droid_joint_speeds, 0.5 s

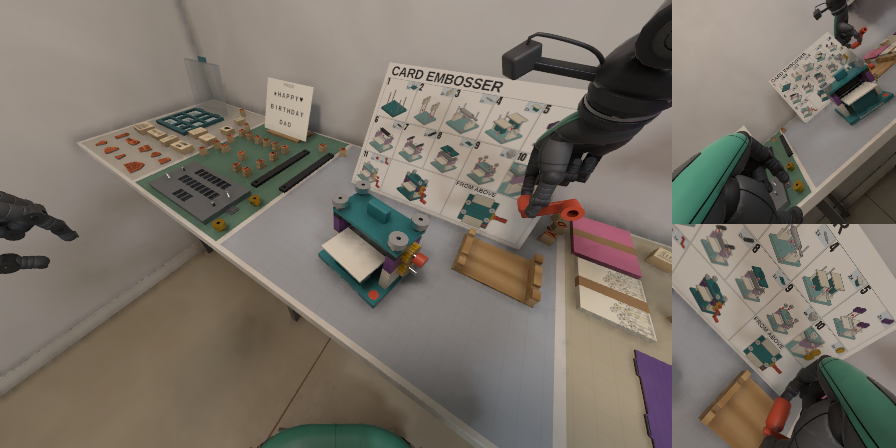R joints 97 70 -60 120 -104 111 -111, 461 -298 162, -29 3 -96, 84 -47 -27, 24, tips 15 20 125, 15 73 125, 6 45 63, -10 43 56, -22 42 51. L joints 96 128 -77 129 150 -52 -63, 368 351 169, 30 -31 -90, -63 65 -43, 16, tips 15 -25 124, 15 -68 126, 7 -43 74, -10 -41 66, -21 -39 60. Torso joints 149. Base. Head 0 32. Camera 199 0 386, 69 0 -72, 0 -100 0

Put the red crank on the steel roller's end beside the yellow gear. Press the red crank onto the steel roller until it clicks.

[0.66, -0.16, -0.92, -0.09, 0.34, 0.11, 0.84, 0.91, 0.000, 0.000, 0.000, 0.002, -0.002, 0.000, 0.000, 0.000, 0.000, 0.000, 0.000, 0.000, 0.000, 0.000, 0.000, 0.00, 0.00, 0.00, 0.00, 0.00, 0.00, 0.00, 0.84, 0.000, 0.000, 0.000, 0.000, 0.000, 0.000, 0.000, 0.000, 0.000, 0.000, 0.000, 0.000, 0.000, 0.000, 0.000, 0.000, 0.000, 0.000, 0.000, 0.00, 0.00]
